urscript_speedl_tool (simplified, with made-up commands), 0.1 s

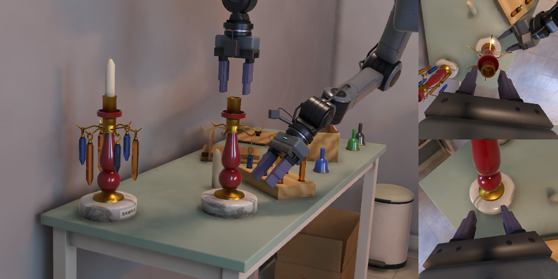R 154 440 1584, -61 74 -29, -43 0 90, 56. L 70 219 1561, 0 100 0, 92 0 -39, 46. Base. Camera 518, 1 22 98, 100 -4 0

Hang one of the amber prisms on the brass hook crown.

right: speedl(in_tool([0.014, 0.013, -0.220, 0.30, -0.14, -0.41]), a=5)
right: rq_move(103)
left: speedl(in_tool([-0.006, -0.006, -0.043, 0.01, 0.04, 1.49]), a=5)
left: rq_move(129)
set_base([0.000, 0.000, 0.00])
